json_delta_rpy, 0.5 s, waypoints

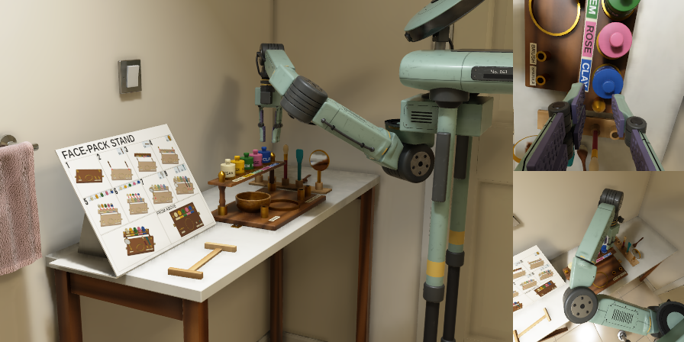R 657 -15 993, -2 9 -100, 99 12 -1, 29. Base. Camera -208 1742 1324, 45 -87 -22, -89 -46 0

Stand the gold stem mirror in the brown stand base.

{"arm": {"position": {"x": -48.9, "y": -59.3, "z": -2.1}, "rotation": {"roll": -1.8, "pitch": -1.1, "yaw": 35.3}}, "base": {"forward": -0.1, "left": 0.2, "turn_left": 0.0}}
